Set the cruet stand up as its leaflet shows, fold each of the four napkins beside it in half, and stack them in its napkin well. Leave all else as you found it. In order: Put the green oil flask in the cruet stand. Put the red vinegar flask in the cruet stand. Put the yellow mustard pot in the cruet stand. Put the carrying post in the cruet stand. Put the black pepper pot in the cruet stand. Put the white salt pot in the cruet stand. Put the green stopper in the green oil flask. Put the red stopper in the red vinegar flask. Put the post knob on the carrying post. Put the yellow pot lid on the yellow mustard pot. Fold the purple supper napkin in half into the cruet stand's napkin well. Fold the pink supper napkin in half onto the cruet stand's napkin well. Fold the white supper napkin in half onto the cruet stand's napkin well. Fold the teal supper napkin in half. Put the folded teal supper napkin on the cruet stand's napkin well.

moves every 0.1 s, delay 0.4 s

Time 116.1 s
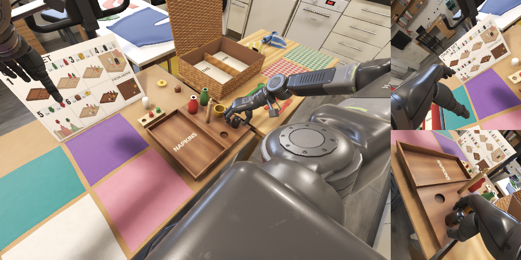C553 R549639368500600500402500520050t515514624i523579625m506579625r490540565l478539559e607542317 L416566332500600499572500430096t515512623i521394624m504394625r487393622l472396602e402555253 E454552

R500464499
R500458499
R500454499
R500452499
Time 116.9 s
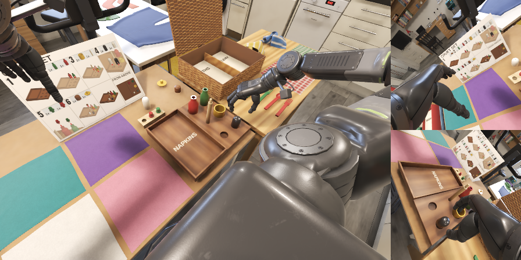C553 R550617368501600501402500520055t515512624i523582625m507582625r490540566l478539559e610534308 L416566332500600499572500430096t515512623i521394624m504394625r487393622l472396602e402555253 E454552

R466488509500507501500
R457498511500509500500
R454501511500510500500
R453501511500510500500e482499531
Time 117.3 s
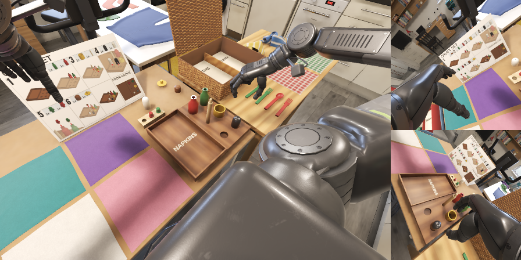C553 R548599368501600500402501521055t515512624i523582625m507582625r490540566l478539559e611529303 L416566332500600499572500430096t515512623i521394624m504394625r487393622l472396602e402555253 E454552

R453501511500509500500
R453501511500509500500
R454501511501510501500
R454501511501510501500
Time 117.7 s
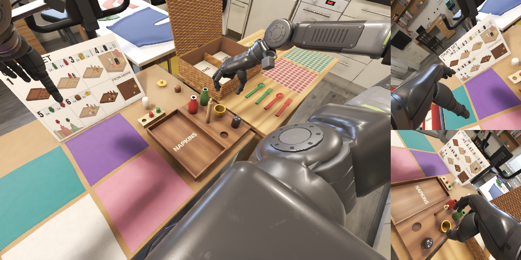C553 R531599373500600500406501534055t515512624i523582625m507582625r490540566l478539559e607528312 L416566332500600499572500430096t515512623i521394624m504394625r487393622l472396602e402555253 E454552

R455502511500510500500
R455504511500509500500
R456507511501508500500
R457511511501507500500
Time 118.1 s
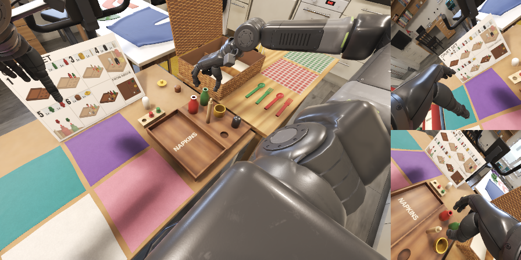C553 R512599378500600500411500546055t515512624i523582625m507582625r490540566l478539559e599533326 L416566332500600499572500430096t515512623i521394624m504394625r487393622l472396602e403555253 E454552

R458515511501507500500e460545519
R458517511501506500500
R459517511501506500500
R459518511501506500500
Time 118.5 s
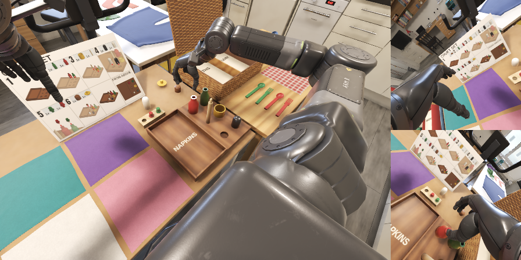C553 R493602383500600499417501556055t515512624i523582625m507582625r490540566l478539559e588556339 L416566332500600499572500430096t515512623i521394624m504394625r487393622l472396602e403555253 E454552

R459518511501506500500
R459518510501506500500
R459518510501506500500
R460518511501505500500
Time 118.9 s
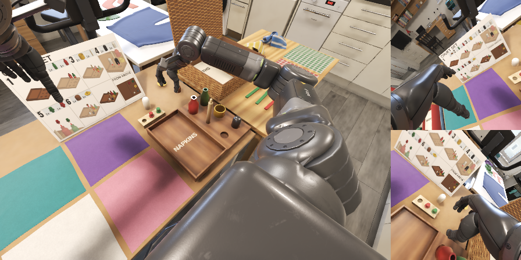C553 R476610389500600499423501564055t515512624i523582625m507582625r490540566l478539559e570573346 L416566332500600499572500430096t515512623i521394624m504394625r487393622l472396602e403555253 E454552

R462519511501505501500
R471525508501504501500
R482532505501503500500
R492537503
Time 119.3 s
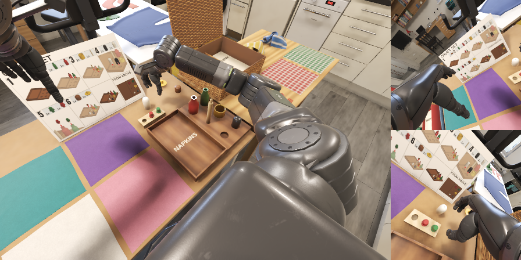C553 R459618394501600500429501570055t515512624i523582625m507582625r490540566l478539559e551582348 L416566332500600499572500430096t515512623i521394624m504394625r487393622l472396602e403555253 E454552

R497535502
R500530501
R500521500
R500511499
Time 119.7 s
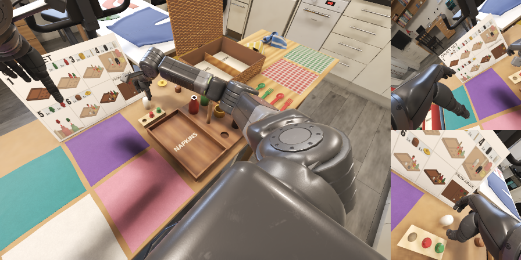C553 R448630397501600500433501574055t515512624i523582625m507582625r490540566l478539559e537588347 L417566332500600499572499430096t515512623i521394624m504394625r487393622l472396602e403555253 E454552

hold
hold
hold
hold
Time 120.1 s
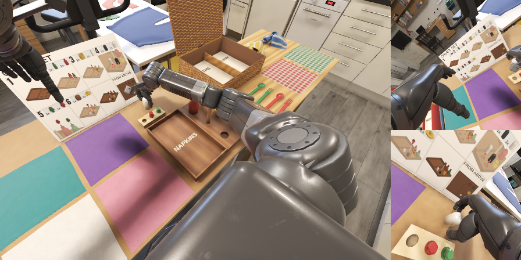C553 R447642398501600500433500574055t515512624i523582625m507582625r490540566l478539559e534592345 L417566332500600499572500430096t515512623i521394624m504394625r487393622l472396602e403555253 E454552

hold
R501498499
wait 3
Rt500506500i500494500m500495500
Rt500512500i500489500m500489500
Rt500513500i500488500m500489500
Rt500511500i500489500m500489500
Rt500503500i500498500m499499500
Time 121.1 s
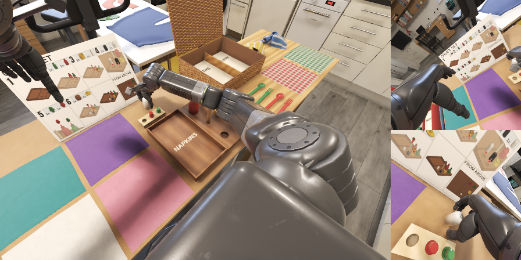C553 R448642398501600500433500574055t515512624i523582625m507582625r490540566l478539559e535592344 L417566332500600499572499430096t515512623i521394624m504394625r487393622l472396602e403555253 E454552

Rt500499500i500499500m500500501
Rt500501500i500499500m499500500
Rt501509498i500494499m500495499r500500499l501500499
Rt501516496i499491498m500491497r500500497l501500497
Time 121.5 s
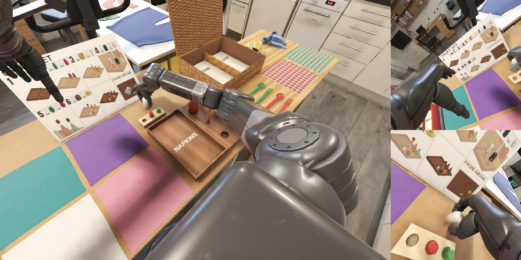C553 R448642398501600500433500574031t515524624i523570625m507570625r490540566l478539559e535592344 L417566332500600499572499430096t515512623i521394624m504394625r487393622l472396602e403555253 E454552

Rt501516496i499491498
Rr500500497
Rt502515496i499490498m499493498r500500497l500500498
Rl501500498
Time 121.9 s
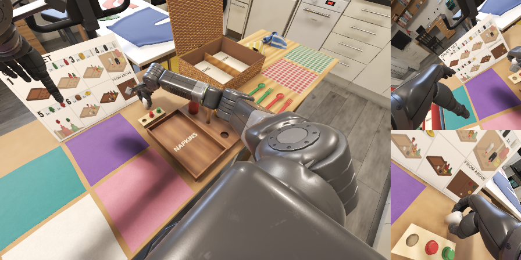C553 R448642398501600500433500574027t515526624i524568625m506568625r490540565l479539559e535592344 L417566332500600499572499430096t515512623i521394624m504394625r487393622l472396602e403555253 E454552

Rt502516496r500500497l501501498
Rr500500497l500501498
R500494498
R501485498t501514496i499492498r500501498l500500498e503493505
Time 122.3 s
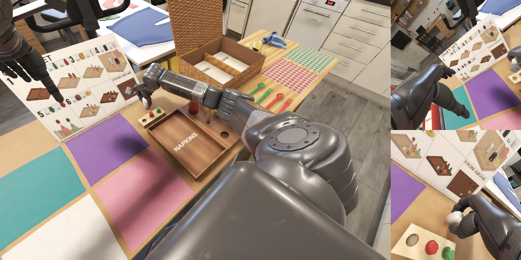C553 R448642398501600500433500574025t515526624i524567625m506567624r490540561l479539556e535593344 L417566332500600499572499430096t515512623i521394624m504394625r487393622l472396602e403555253 E454552

R501475498m500495499r500501498l500501498
R501467498t501513497i499493498
R503464495i499492498r499501499
R509465491500498500500m500494498l500501499
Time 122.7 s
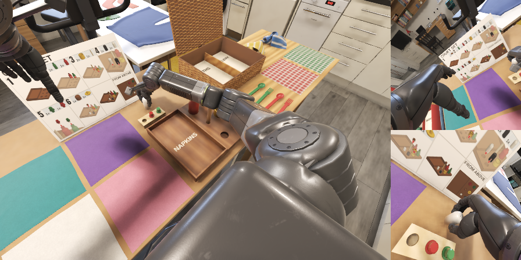C553 R448641398501600500433500574025t515526624i524567626m506567625r490540559l479540553e535592344 L417566332500600499572499430096t515512623i521394624m504394625r487393622l472396602e403555253 E454552

R517474484499496500500
R526483478500493500500t502512497i499493498m500495498r500502499
R532492472500492500500t501511497
R535496469499491500500
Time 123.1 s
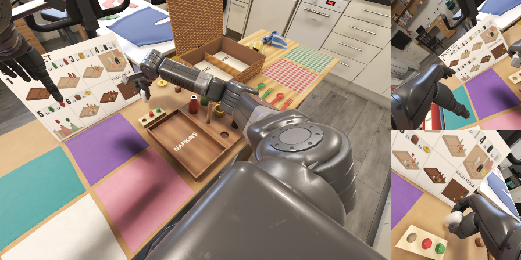C553 R449628397501600501433500574026t515526624i524567626m506567625r490541557l478541551e537588347 L417566332500600499572499430096t515512623i521394624m504394625r487393622l472396602e403555253 E454552

R536497468499491500500
R535497469500491500500t501514497e545482493
R534497469500491500500t502516496i498492498m500494498e544477492
R535497469499491500500
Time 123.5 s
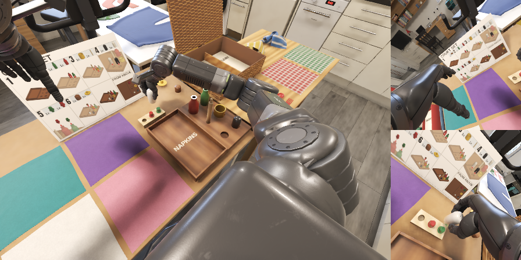C553 R462622386500600500424500566026t515526624i524567625m506567625r490543556l478542551e555584347 L417566332500600499572499430096t515512623i521394624m504394625r487393622l472396602e403555253 E454552

R535498469499491500500t502516496i499491498m500493498
R536498469499491500500
R535497469500491500500
R535497469500491500500t501515497m500494498
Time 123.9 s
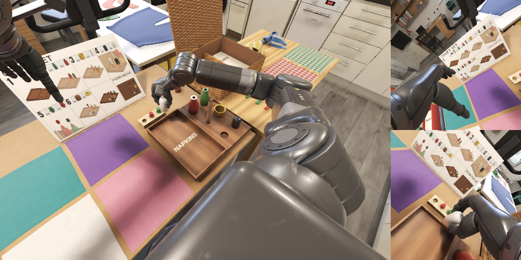C553 R474622375500600501418499557025t515526624i524567625m506567625r490543556l478542551e569579344 L416566332500600499572499430096t515512623i521394624m504394625r487393622l472396602e403555253 E454552

R535497469499491500500t501513497i498492498
R535497469499491500500t501512497m500495498
R535497470500491500500t501510497i499494498m500496498
R535497471500491500500t501509498m500497499e510445478
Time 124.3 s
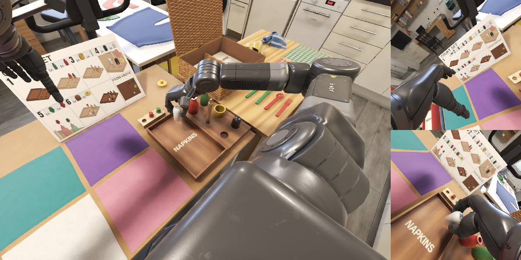C553 R489621362500600501411499545025t515526624i524567626m506567625r490543556l478542551e586563339 L416566332500600499572499430096t515512623i521394624m504394625r487393622l472396602e403555253 E454552

R532498478499492500500t501509498e504455481
R525499488499494500500t501513497i499493499m500495499e498464487
R520500495500496499500t501517496i499491498m500493498e491468494
R518501498500497499500e478461500
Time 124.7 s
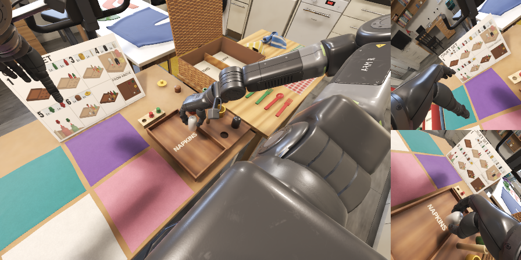C553 R504620350500600501406499533026t515526624i524567625m506566625r490543556l478542551e594537332 L416566332500600499572499430096t515512623i521394624m504394625r487393622l472396602e403556253 E454552

R518500500500496500500t501515496e456449508
R519501504500495500500t501513497i499492498m500494498e438448515
R519501506500495500500t501511497i499493498m500495498e442463515
R520502506499495500500t501509498i499494498m500496498e460481511
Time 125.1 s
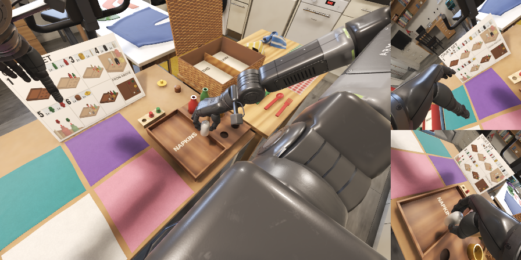C553 R514620346500600500403500526025t515526624i524567626m506567625r490543556l478542551e594521326 L416566333500600499572500430096t515512623i521394624m504394625r487393622l472396602e402556253 E454552

R525503508500495500500t501508499i499494499m500497499e475492508
R532505510500494500500t501509498
R532510511500493500500t501512498i498493499m500495499
R521518509t501510498i499494499m500496499
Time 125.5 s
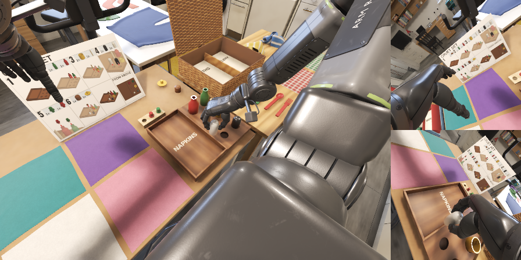C553 R523621348500600500402500519026t515526624i524567625m506567625r490543556l478542551e574502330 L416566332500600499572500430096t515512623i521394624m504394625r487393622l472396602e403555253 E454552

R510524506t501508498i499495498m500497499
R503524504t501506498m500498499r500500501l500500501
R501518502t501505499i499497499m500499499r500499502l501499502
Rt501507499m500498499r500499503l501499503
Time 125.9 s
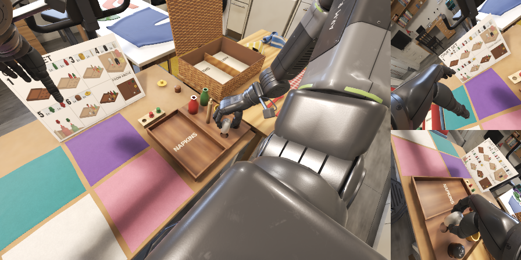C553 R535626353500600500401500510026t515525625i524567626m506567625r490543556l478542551e567504335 L416566333500600499572500430096t515512623i521394624m504394625r487393622l472396602e403555253 E454552

Rt501511498i499494499m500496499
R499498499t501517496i499491498m500493498r499500500l500500501
Rt501516496r500501498l500500499
Rt501513497i499492498m500495498l500501498
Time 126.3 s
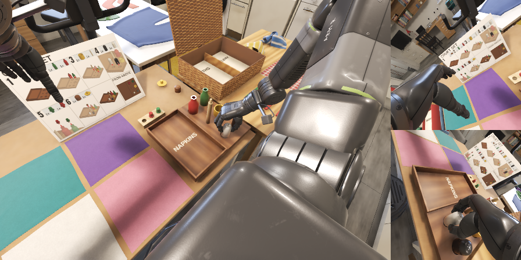C553 R536634354500600500401500510027t515525624i524567625m506567625r490542557l478541552e571511338 L416566332500600499572500430096t515512623i521394624m504394625r487393622l472396602e402555253 E454552

R499500500t501511497i499493498r500501498
R498501501t501509498i499494498m500496499
R499502500m500497499l500500499
R499502499r500500499
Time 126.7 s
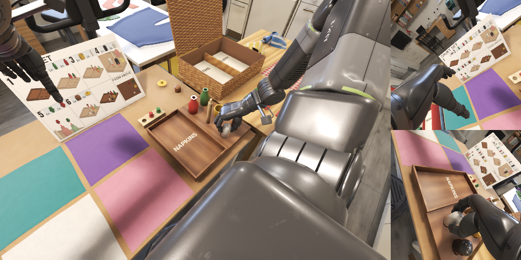C553 R536634354500600500401500510025t515526624i524567626m506566625r490542558l478541553e571512338 L416566332500600499572500430096t515512623i521394624m504394625r487393622l472396602e403555253 E454552

R500502499t501511498m500496499
R500503499t501513497i499493498m500495498
R500503499
R499503499t501512497
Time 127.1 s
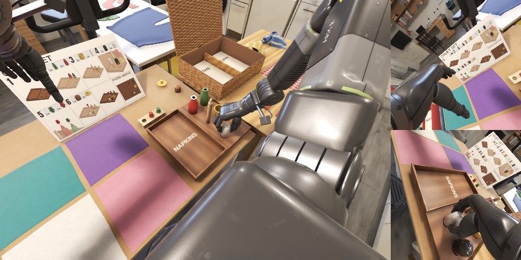C553 R536635355500600500401500510026t515525624i524567625m506567625r490543556l478542551e571513339 L416566332500600499572499430096t515512623i521394624m504394625r487393622l472396602e403555253 E454552

R500503499
R500504498
R500503499
R500503499
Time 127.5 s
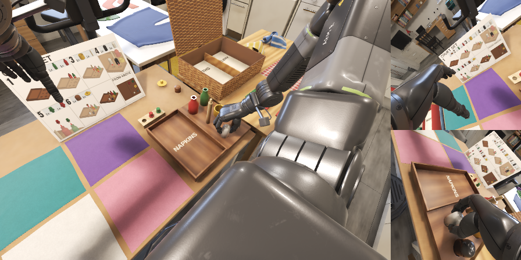C553 R536637355500600500401500510026t515525624i524567625m506566625r490543556l478542551e572514339 L416566332500600499572500430096t515512623i521394624m504394625r487393622l472396602e403555253 E454552

R500503499
R500503498
R500498499t502514497
R500498499t502516496i499492498m500495498
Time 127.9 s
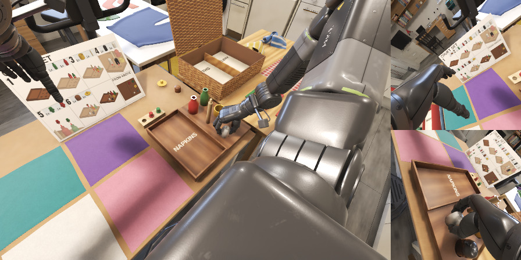C553 R536639355500600500401500510026t515525624i524567625m506566625r490543556l478542551e573517340 L416566332500600499572500430096t515512623i521394624m504394625r487393622l472396602e403555253 E454552

hold
hold
hold
hold
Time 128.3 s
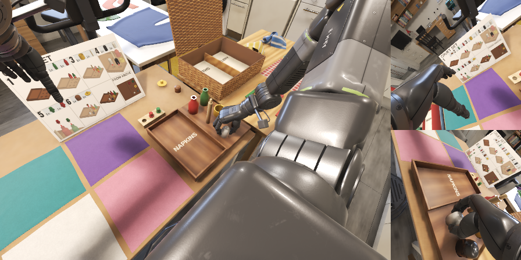C553 R536639355500600500401500510026t515525624i524567625m506566625r490543556l478542551e574517340 L416566333500600499572500430096t515512623i521394624m504394625r487393622l472396602e403556253 E454552

Rt501511498i499494499m500496499
Rt500503500i500498500m500499500
R500499499t500499500i500501500m500501500
Rt500499500i500501500m500501500
Rt500498500i500502500m500502500
Rt500498500i500503500m500503500
Rt500494500i500507500m500507500r500499502l500499501
Rt500494500m500507500r500498504l500498504
Ri499505500r500499503l501497504
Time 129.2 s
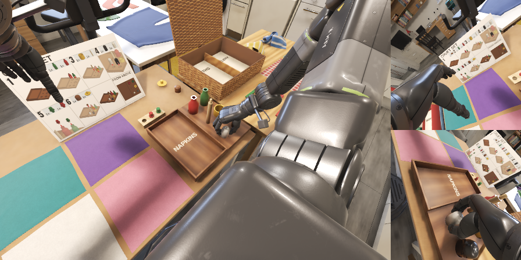C553 R536639355500600500401500510029t515524625i524569625m507568625r490543556l478542551e574517340 L416566332500600499572500430096t515512623i521394624m504394625r487393622l472396602e403555253 E454552

Rr500499506l501499505
Rr500499505
Rr500500504l501500503
Rr500500502l501499502
Rr500500502l500500502
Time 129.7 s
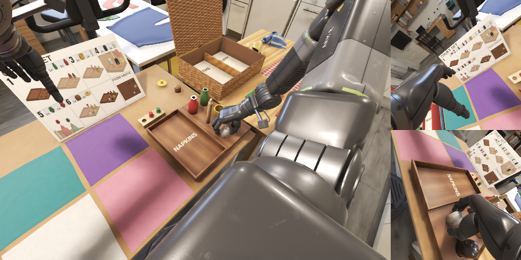C553 R536639355500600500401500510042t515518625i524575626m507575625r490541559l478540554e574517340 L416566332500600499572500430096t515512623i521394624m504394625r487393622l472396602e403555253 E454552

hold
Rl500500501
Rr500500501
hold
Re507503497
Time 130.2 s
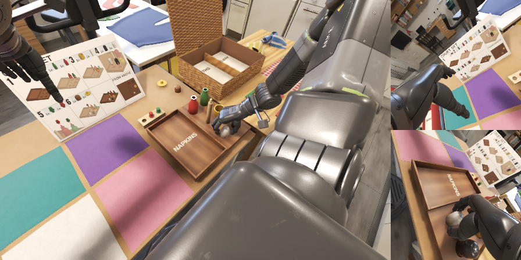C553 R536639355500600500401500510044t515517625i523576626m507576625r490540565l479539559e574517340 L416566332500600499572500430096t515512623i521394624m504394625r487393622l472396602e403555253 E454552

Re514505494
Re517506493
Rt500501500i500499500e515505493
R500492499
R500484498
R500472498500501500500
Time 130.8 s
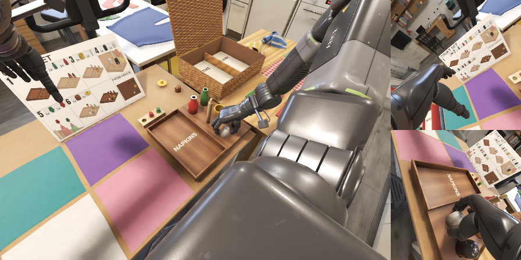C553 R536639355500600500401500510044t515517625i523576626m507576625r490540566l479539559e577518339 L416566332500600499572499430096t515512623i521394624m504394625r487393622l472396602e403555253 E454552

R499466498500502500500
R495464497500503500500
R489467494500504500500
R478475491500507500500
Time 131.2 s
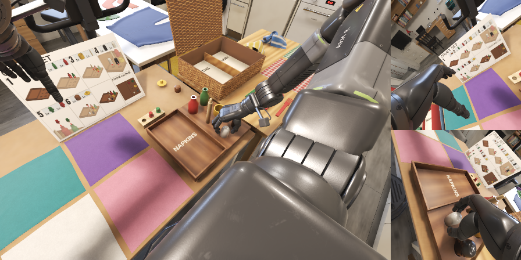C553 R536635355500600500401500511043t515518625i523575626m507576625r490540566l479539559e578513335 L416566332500600499572500430096t515512623i521394624m504394625r487393622l472396602e402555253 E454552

R467485488500511500500
R461493485500513500500
R459495483500513500500e552545491
R459496489500512500500e546559499
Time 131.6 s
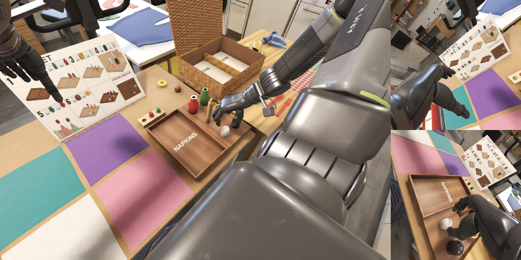C553 R534623354500600500401500515042t515518625i523575626m507576625r490540566l479539559e575503330 L416566332500600499572500430096t515512623i521394624m504394625r487393622l472396602e403555253 E454552

R459497498501511500500
R461500509500510500500
R463502521500509500500
R465505528500508500500
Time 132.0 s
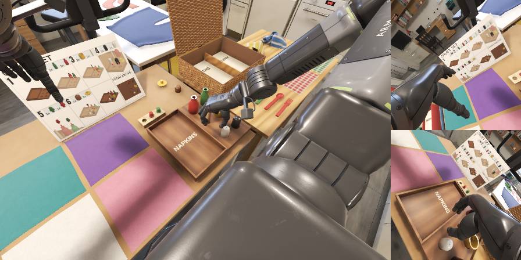C553 R519619348500600500405500531042t515518625i523575626m507576625r490540566l479539559e588510325 L416566333500600499572499430096t515512623i521394624m504394625r487393622l472396602e403555253 E454552

R465506529501508500500
R465505529501508500500
R465504529501508500500e472569513
R466504528501507500500
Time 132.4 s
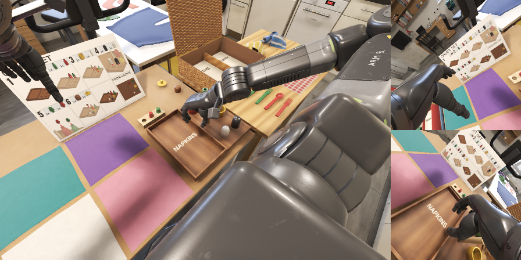C553 R502619352500600500411500545042t515518625i523575626m507576625r490540566l479539559e594535332 L416566332500600499572500430096t515512623i521394624m504394625r487393622l472396602e403555253 E454552

R465504528501507500500
R465505529500508500500
R465505529501508500500
R467507527501507500500
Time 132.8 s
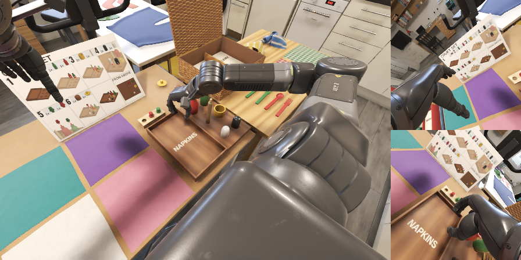C553 R488621364500600499416500555042t515518625i523575626m507576625r490540566l479539559e586565339 L416566332500600499572500430096t515512623i521394624m504394625r487393622l472396602e403555253 E454552

R470510525501507500500
R478517519501505500500
R486524513
R493526507501501500500
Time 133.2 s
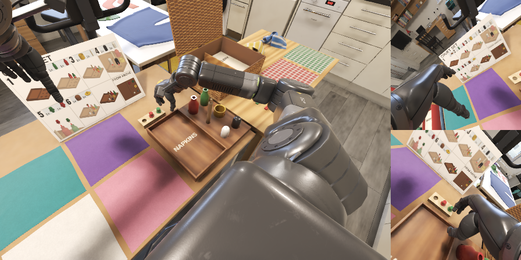C553 R474624377500600499423500564042t515518625i523575626m507576625r490540566l479539559e569583343 L416566332500600499572500430096t515512623i521394624m504394625r487393622l472396602e403555253 E454552

R497523504
R499514501
R500505500
hold
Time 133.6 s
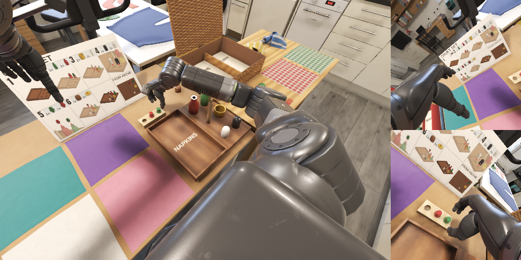C553 R464631385500600499427500569042t515518625i523575626m507576625r490540566l479539559e556590344 L417566332500600499572499430096t515512623i521394624m504394625r487393622l472396602e403555253 E454552

hold
R500499499t500502500i500499500
R500501499t500505500i500495500m500496501
R500503498t500505500
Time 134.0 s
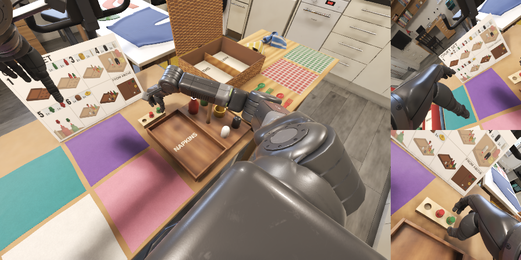C553 R463638387500600500428500569042t515518625i523575626m507576625r490540566l479539559e554592343 L417566332500600499572500430096t515512623i521394624m504394625r487393622l472396602e403555253 E454552

R500504498t500505500i500495500m500495500
R500505499t500505500i500496500m500494500
R501505499t500506499m500496499r500500499
R501505499t500502500m500498500r500499500
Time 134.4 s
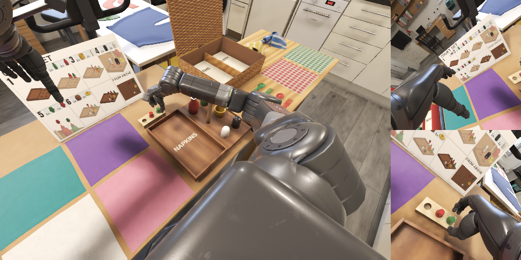C553 R463638387500600500428500569038t515521625i523573626m507574625r490540566l479539559e554593342 L417566332500600499572500430096t515512623i521394624m504394625r487393622l472396602e403555253 E454552

R500504499t500506499i500496499m500497499r500500499
R500503498t500499500i500499500m500499500r500500501
R500502498
Ri500502500
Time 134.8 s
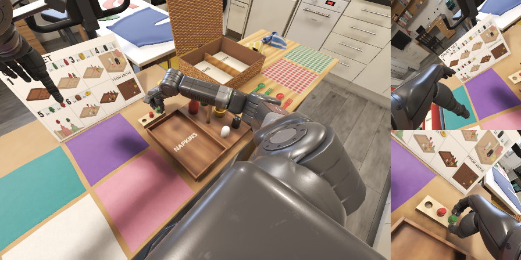C553 R463641387500600500428500569026t515527624i523568626m507568625r490540566l479539559e554593342 L417566332500600499572499430096t515512623i521394624m504394625r487393622l472396602e403555253 E454552

hold
Rt500502500i500498500m500498500
Rt500505500m500496500
Ri500497500m500496500
